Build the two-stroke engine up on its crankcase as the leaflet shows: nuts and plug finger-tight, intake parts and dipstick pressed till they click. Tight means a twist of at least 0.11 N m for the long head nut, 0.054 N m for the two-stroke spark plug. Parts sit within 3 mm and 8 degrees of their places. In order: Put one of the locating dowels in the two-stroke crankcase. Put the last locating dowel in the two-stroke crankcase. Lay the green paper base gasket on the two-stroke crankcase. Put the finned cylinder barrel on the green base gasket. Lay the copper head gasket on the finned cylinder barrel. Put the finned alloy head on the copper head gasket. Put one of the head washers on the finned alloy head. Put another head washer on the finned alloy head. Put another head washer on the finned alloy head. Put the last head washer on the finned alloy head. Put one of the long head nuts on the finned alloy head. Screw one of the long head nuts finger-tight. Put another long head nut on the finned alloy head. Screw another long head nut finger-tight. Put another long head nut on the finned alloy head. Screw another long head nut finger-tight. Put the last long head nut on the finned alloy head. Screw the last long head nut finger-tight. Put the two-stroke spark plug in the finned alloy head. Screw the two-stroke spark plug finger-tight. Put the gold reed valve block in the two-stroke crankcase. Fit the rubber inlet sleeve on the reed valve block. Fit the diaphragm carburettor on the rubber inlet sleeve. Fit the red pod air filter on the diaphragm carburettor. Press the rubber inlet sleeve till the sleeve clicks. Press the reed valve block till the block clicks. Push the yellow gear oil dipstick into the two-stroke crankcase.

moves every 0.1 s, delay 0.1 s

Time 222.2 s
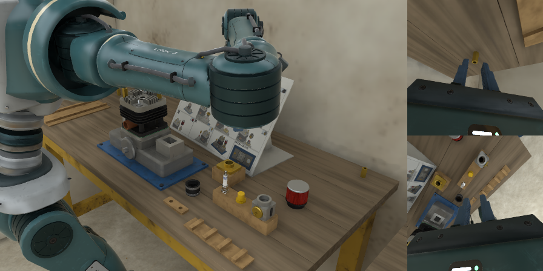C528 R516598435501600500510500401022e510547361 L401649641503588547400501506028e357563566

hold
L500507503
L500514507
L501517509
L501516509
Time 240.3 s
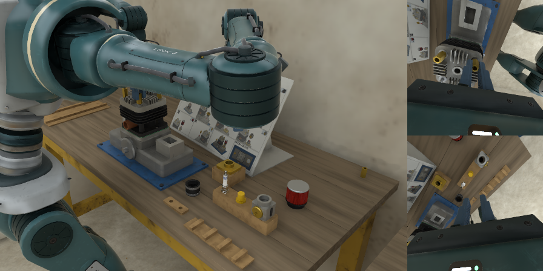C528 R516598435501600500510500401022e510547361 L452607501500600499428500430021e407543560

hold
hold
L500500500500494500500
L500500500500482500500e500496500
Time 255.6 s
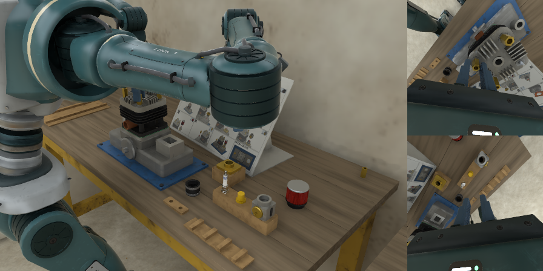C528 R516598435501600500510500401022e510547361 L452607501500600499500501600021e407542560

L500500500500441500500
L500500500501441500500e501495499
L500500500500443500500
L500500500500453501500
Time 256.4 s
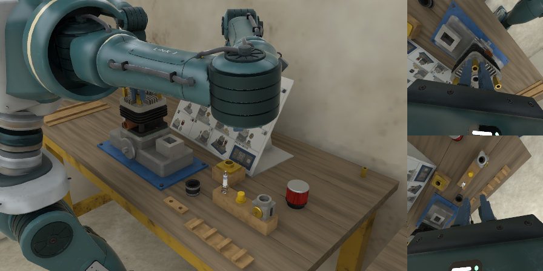C528 R515598435501600500510500401022e510547361 L452607501500600499404500527013e406541560

L501500499500503500500
L501500499500513500500
L501500499500526500500
L501500499500541500500
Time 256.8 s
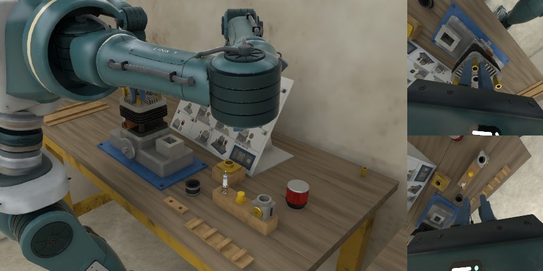C528 R515598435501600500510500401022e510547361 L452607501500600499408500539013e407541560

L501500499500554499500
L501500499499559499500e499498500
L501500499499561499500
L502500499499561499500
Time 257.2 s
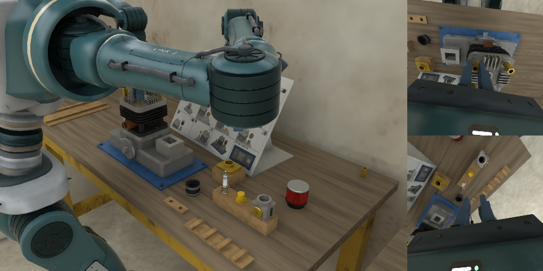C528 R515598435501600500510500401022e510548361 L452607501500600499460500592013e407541560

L502500499499561499500
L502500498499560499500
L502500498499560499500e500498500
L502500498499561499500
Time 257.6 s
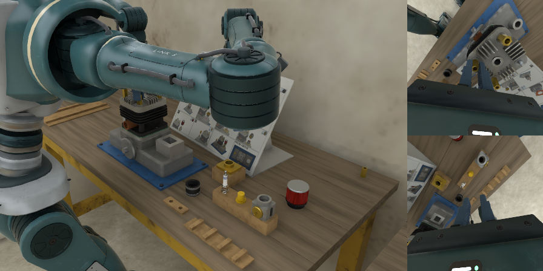C528 R515598435501600500510500401022e510548361 L452607501499600500546500589013e407542559

L502500498499561499500
L501500498498560499500
L501500497498560500500
L501500497499561500500e501500500
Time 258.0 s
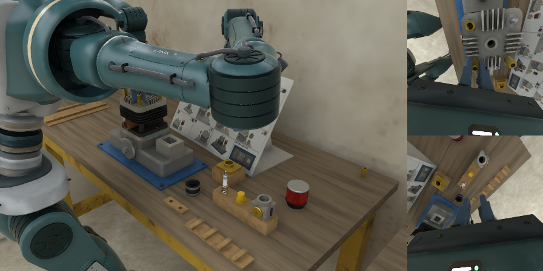C528 R516598435501600500510500401022e510548361 L452608501500600500598500521013e407543560

L501500497499560500500
L501500497499560500500
L500500497499561500500
L500500497499562500500
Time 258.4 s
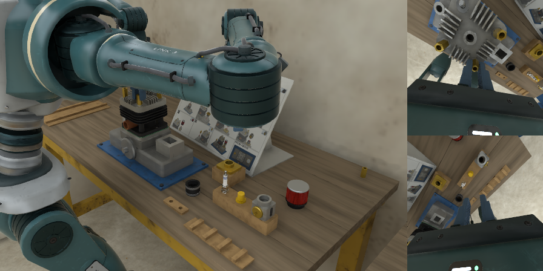C528 R515598435501600500510500401022e510547361 L452608501500600500579500439013e407543560

L500500497499562500500e501499499
L500500498499560500500
L500500498499558500500
L500500498499549500500
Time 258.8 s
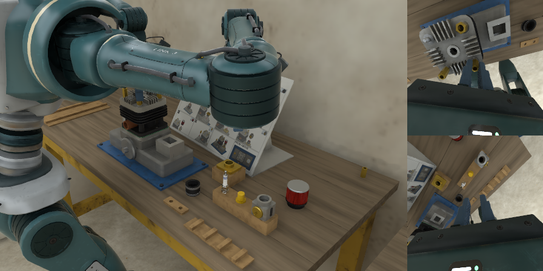C528 R516598435501600500510500401022e510548361 L452608501500600500503500400013e407543560

L500500498499536500500
L500500498499521500500
hold
L499500499
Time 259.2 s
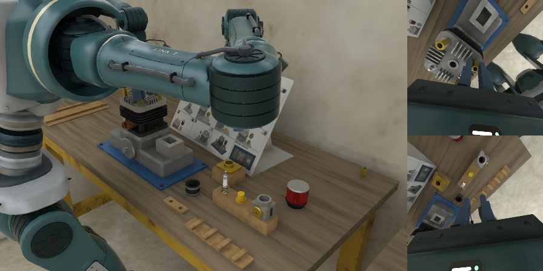C528 R516598435501600500510500401022e510547361 L452608501500600499461500408015e407543560

hold
L499500499500502500514
L499500499500501500507
hold
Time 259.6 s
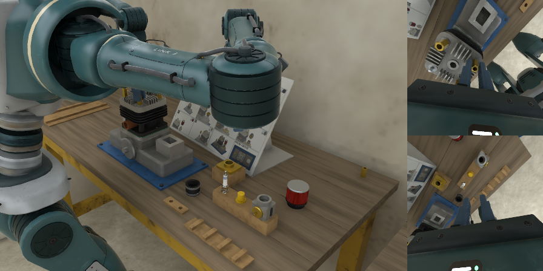C528 R516598435501600500510500401022e510547361 L452608501500600499460500408023e407543560

hold
hold
hold
R504494502500495501506 L500490500
R510488506500489502500 L499481502
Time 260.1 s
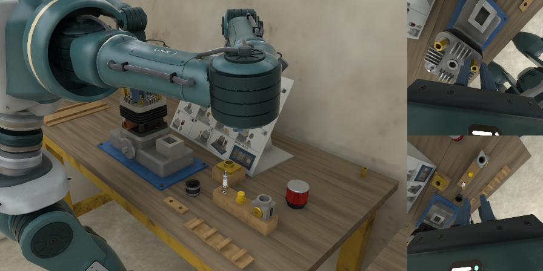C528 R516597436500600500513500401022e511547361 L452606501500600499460499408022e406543560

R519487510499481504500 L492476509500496500500e486483505
R526490514498473506500 L483477519500491500500
R531493518497467507500 L472479531500485500500
R533496519495464507500 L464484539500480501500
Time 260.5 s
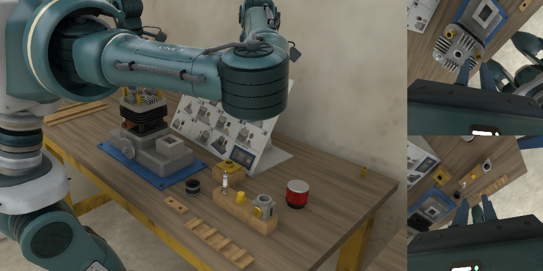C528 R525593440494600498543501410028e517546371 L447597506501600500469500405022e394537564

R535499519494463506500 L459488543500478501500
R535501519494463505500e516496542 L459490544500478500500
R536502519493463504500e514496545 L458492545500478500500
R536502519492463503500e511496546 L458494546500477500500
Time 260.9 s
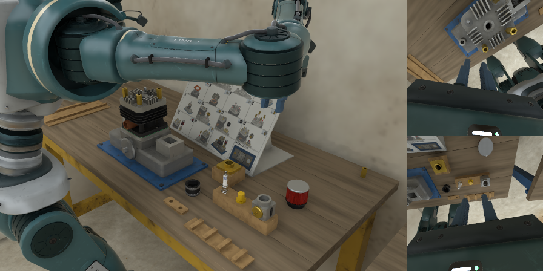C528 R540592448489598484583501445028e524545389 L429592525501600499501499400022e364538568

R536504518492463502500e508497545 L458496545500477501500
R537504518492463501500e505495544 L458497545500478501500
R537505518491462500500 L458498546500478501500
R537505519491462498500 L458499546501477500500
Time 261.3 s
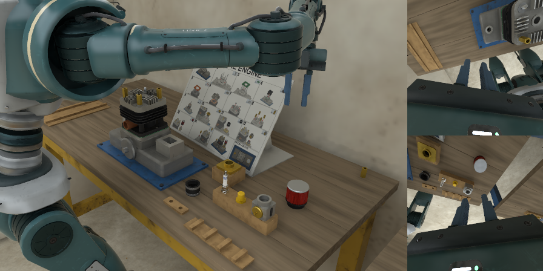C528 R557594457500594467600501503028e526544408 L409590546501600499537499407022e335543560

R537506519492463497500 L459501546501477500500
R538506518493463496500 L459503546500477501500
R539507518493462495500 L458505547500478501500
R540508519493462494500 L459508546501478501500
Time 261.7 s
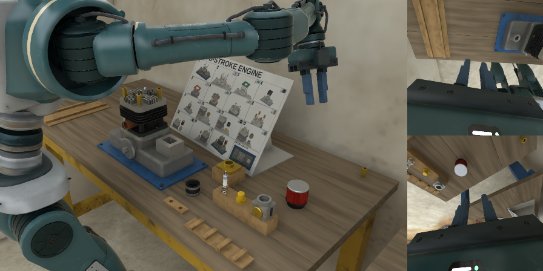C528 R571596464520591463587501549028e525544420 L393591563501600499563499423022e318548549

R540509519494462493500e498501509 L463511541501480501500
R540510519495462492500e499500503 L470514534501484501500
R541511519496462491500 L480515522501489500500
R542512519497463491500 L490513512500494500500
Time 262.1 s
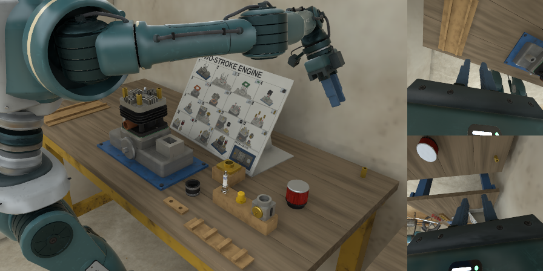C528 R590600474549584476542501591028e525545423 L377597580500600500582500443022e312550543

R540514516498466492500 L497507505
R537516514499471493500
R527514509501481495500
R517511505501489497500
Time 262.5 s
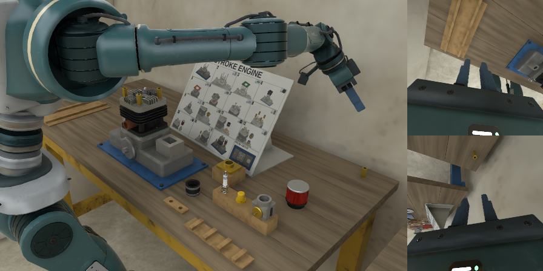C528 R604606479562579496506501600028e525550424 L376598581500600500583500445022e312550543

R508506502
hold
hold
R500500500
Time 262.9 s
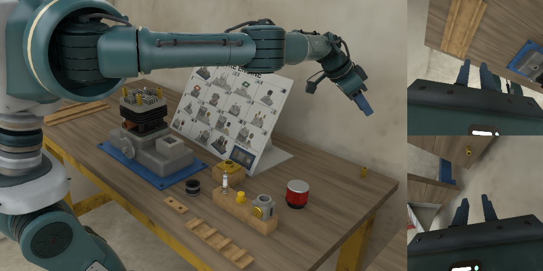C528 R607608480563578500500500600028e524552424 L376598581500600500583500445022e312550543

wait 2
L500501500
R500503500 L500504500e501506499
R500509500e500508500 L500509500e500512500
R500516500e500514500 L500515500e500517500
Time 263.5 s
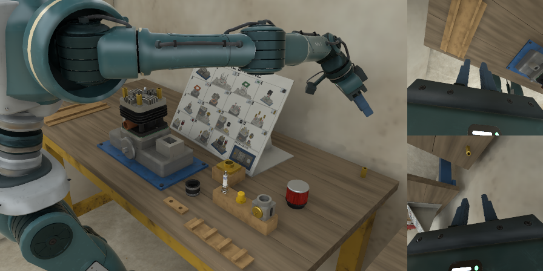C528 R607610480563578500500500600028e524553424 L376600581500600500583500445022e312552543

R500521500e500520500 L500521500e500521500
R500525500e500525500 L500525500e500523500
R501529500e500527501 L500529500e500523499
R500528500e500526501 L500528500e500523499
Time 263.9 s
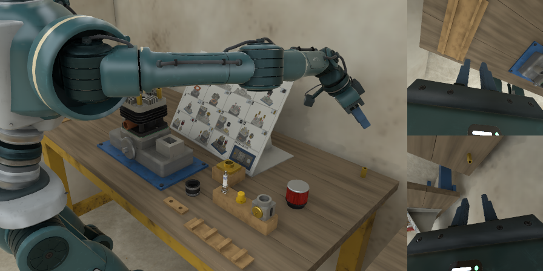C528 R607621480563578500500500600028e524563425 L376611581500600500583500445022e312562543

R500524501e500523500 L500524500e500523500
R500521500e500522499 L500521500e500523500
R500522500e500522499 L500522500e500523500
R500523500e500523499 L500523500e500523500
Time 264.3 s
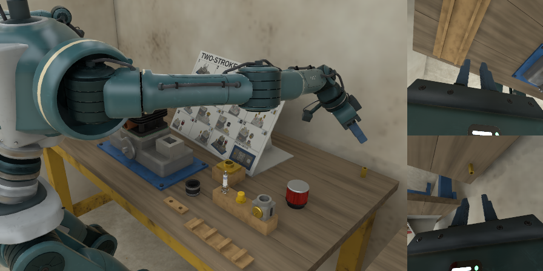C528 R607632480563578500500500600028e524574425 L376623581500600500583500445022e312572543

R500523501e500523500 L500523500e500523500
R500522500e500523500 L500522500e500523500
R500522500e500522499 L500522500e500523500
R500523500e500522499 L500523500e500524500
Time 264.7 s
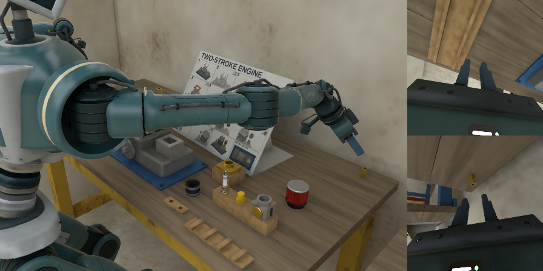C528 R607641480563578500500500600028e524583425 L376631581500600500583500445022e312581543

R500521500e500522499 L500521500e500523500
R500516500e500519498 L500516500e500523500
R500509500e500512498 L500510499e500515499
R500503500 L500503500
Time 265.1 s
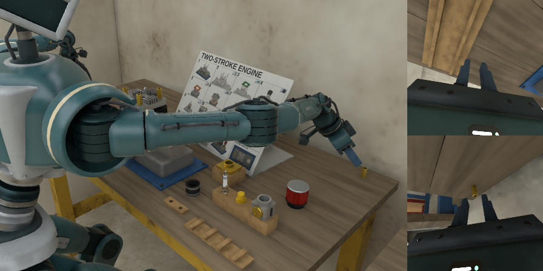C528 R607648480563578500500500600028e524591424 L376639581500600500583500445022e312591543

hold
hold
hold
L500501500
R502503500500500499500
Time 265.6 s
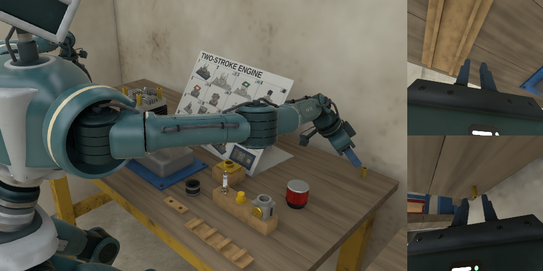C528 R607648480563578500500500600028e524591424 L376638581500600500583500445022e312590543

R507509499500501498500
R512515499
R515518500500501499500
R514518500
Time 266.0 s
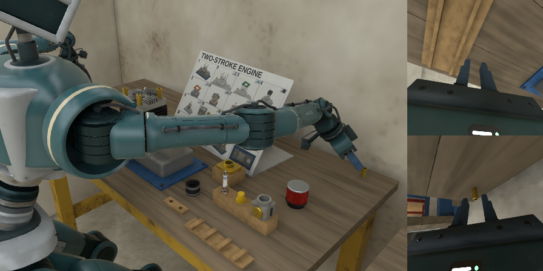C528 R611652480564576499501500600028e523596430 L376639581500600500583500445022e312590543

R509512500
R504505500
hold
hold
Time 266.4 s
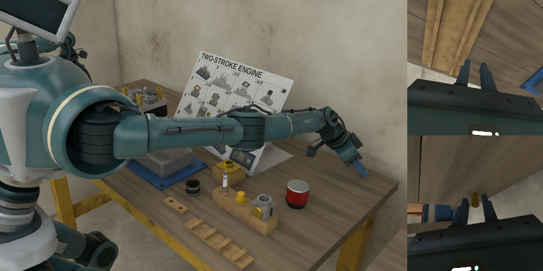C528 R614656480565576499501500600028e520599435 L376639581500600500583500445022e312590543

R501500500500500500472
hold
hold
hold
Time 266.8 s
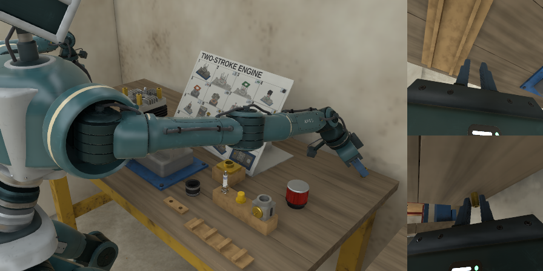C528 R614656480565576499501500600014e520599436 L376639581500600500583500445022e312590543

hold
hold
L500499500
R499496500e501495498 L500496500e500496500
R499490500e501488498 L500490500e500490500
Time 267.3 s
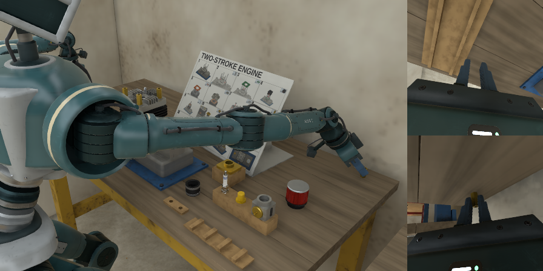C528 R614656480565576499501500600013e520599436 L376638581500600500583500445022e312590543

R500483499e500482499 L500484500e500483500
R500478500e500478500 L500478500e500478500
R500473500e501475498 L500473500e500477500
R500472500e502475497 L500473500e500478500
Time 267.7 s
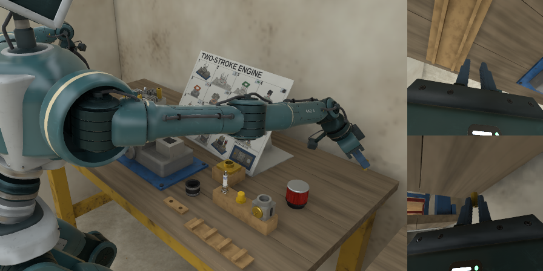C528 R614646480565576499501500600013e521590435 L376629581500600500583500445022e312581543

R500478500e500479499 L500478500e501479500
R500481500e500481500 L500481500e500480500
R500482500e500481499 L500481500e500482500
R500483499e500483500 L500484500e500484500
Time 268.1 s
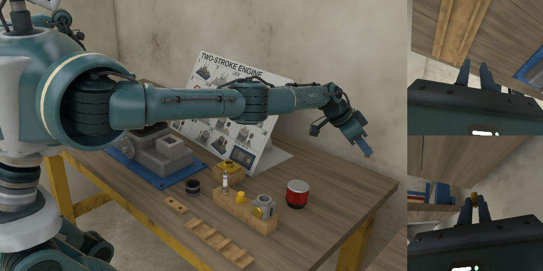C528 R614637480565576499501500600013e521581435 L376619581500600500583500445022e312573543

R500481500e500481500 L500481500e500481500
R500483500e500482500 L500482500e500482500
R500483500e500483500 L500483500e500484500
R500484500e499485500 L500484500e501484499
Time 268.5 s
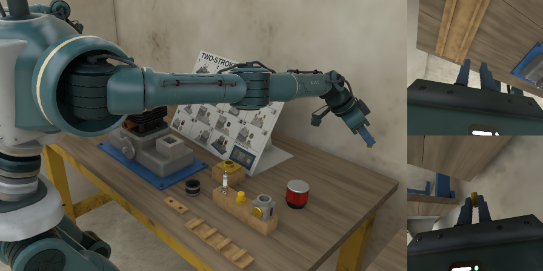C528 R614630480565576499501500600013e521573435 L376612581500600500583500445022e312566543

R500481500e500481500 L500482500e500481500
R500482500e499480501 L500482500e500481499
R500480500e500480500 L500480500e500480500
R500481500e500481499 L500480500e500480500
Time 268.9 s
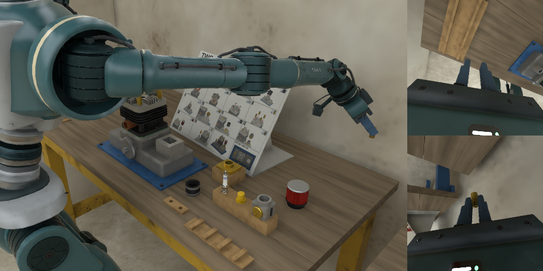C528 R614622480565576499501500600013e521565435 L376604581500600500583500445022e312557543

R500483500e500483499 L500483500e500482500
R500488500e499487501 L500489500e500485500
Re498492503 Le500489500
hold
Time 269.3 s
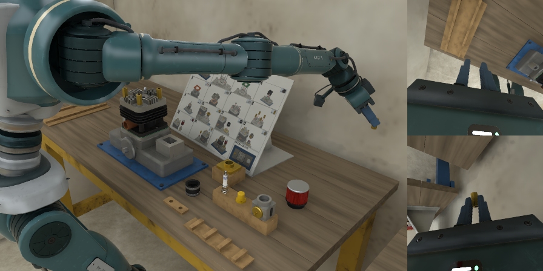C528 R614617480565576499501500600013e521559435 L376599581500600500583500445022e312551543

hold
hold
hold
R494492499
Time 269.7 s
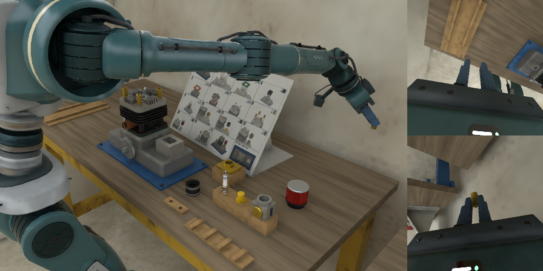C528 R614617480565576499501500600013e520559435 L376599581500600500583500445022e312551543

R485485499500499500500
R474483497
R465485497500499500500
R459485497500498500500
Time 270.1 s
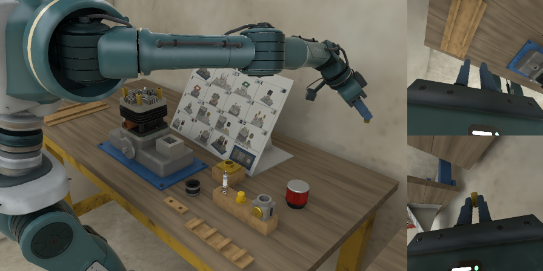C528 R602610479565576500499500600013e525551420 L376599581500600500583500445022e312551543

R449484499500498501500
R442484500500498501500
R438485502500498500500
R438487504500498500500
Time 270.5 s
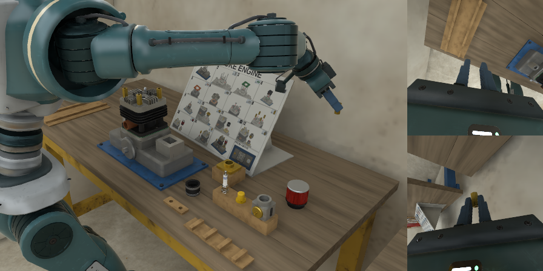C528 R580604479566576503496500600013e526545407 L376599581500600500583500445022e312551543

R437488506500498501500e499490494
R438489508499498501500e500491501
R438489510499498501500e500492510 Le500498500
R437490512500498501500e499492518
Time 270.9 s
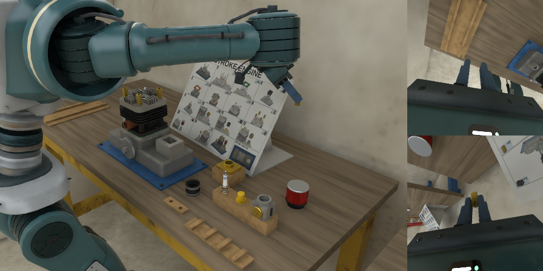C528 R554598482565576505493500600013e526542407 L376598581500600500583500445022e312550543

R437492512499497500500
R436491514499497500500
R438492516500498501500
R438494518500498501500
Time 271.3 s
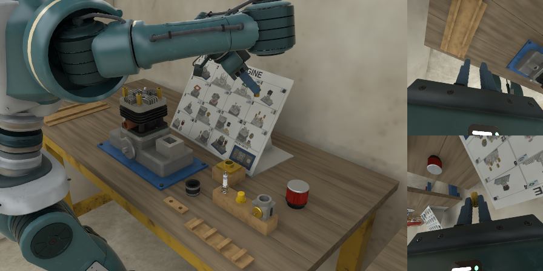C528 R527595487565576507489500599013e525540418 L376599581500600500583500445022e312551543

R437495520499497500500e488486550
R437495521499497500500e479469555
R439494521500498500500e470463556
R441496522500498501500e464470553
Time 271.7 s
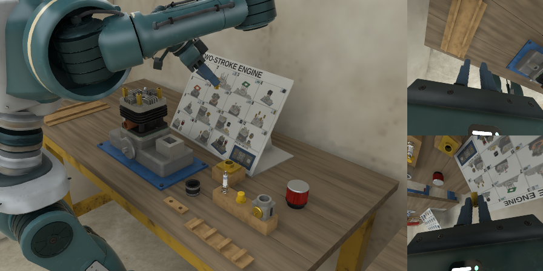C528 R500592496565575510485500599013e516529442 L376599581500600500583500445022e312550543

R442498524500497501500e461479550
R441499526e455480548
R442499527500498500500e453487544
R444502529500497500500e454500540
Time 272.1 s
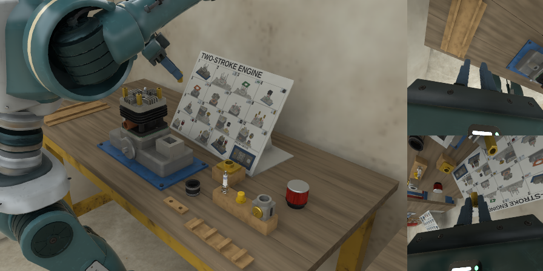C528 R475592507565575511482500598013e497521463 L376599581500600500583500445022e312550543

R445505530500497501500e455509536
R448509530500497501500
R455513528
R466516523501498500500
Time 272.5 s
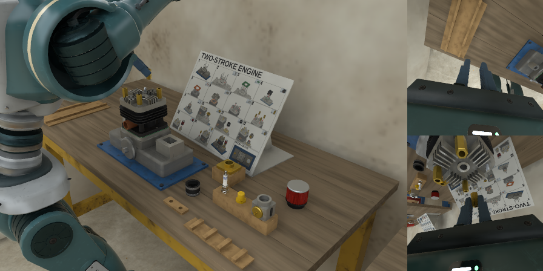C528 R453595520564576513479501598013e478527477 L376599581500600500583500445022e312551543

R480516515501498500500
R492513507e496519506
Re502515503
hold
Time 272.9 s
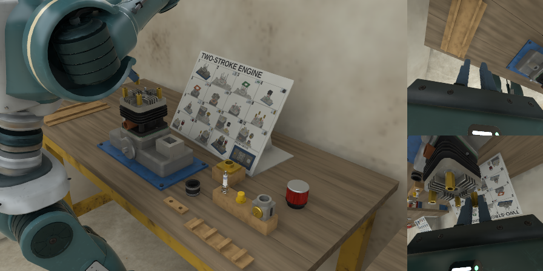C528 R448601524564576515477500597013e473534480 L376599581500600500583500445022e312551543

hold
R500500500
hold
R500500500
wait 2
R506502502
R511504504
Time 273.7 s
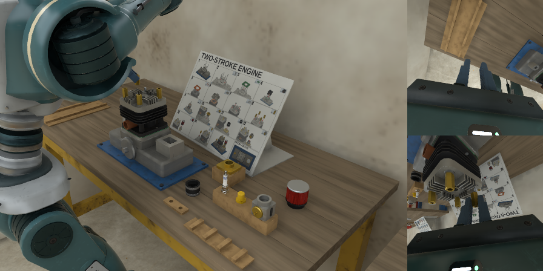C528 R448601524564576515477500597013e473534480 L376599581500600500583500445022e312551543

R513505504
R511504503500501500500
R507504502
R502505501
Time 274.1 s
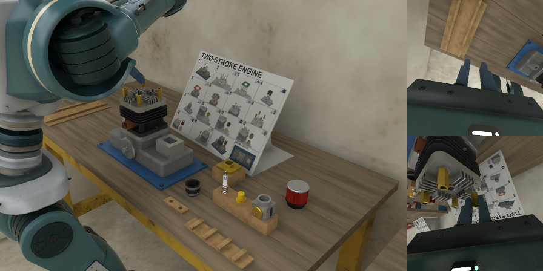C528 R453603526564576514478500598013e476535479 L376599581500600500583500445022e312551543

R500505500
R499505500
R500505500
R500505500
